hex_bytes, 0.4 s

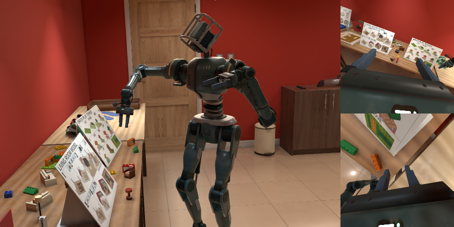R -326 559 2168, -13 97 -19, -84 0 55, 41. L 186 239 1671, -94 22 -25, -26 -3 97, 110. Base. Camera 672, -1 22 98, 100 4 0

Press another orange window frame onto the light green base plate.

8744C79268348B87759FB800800800800800800000800800800
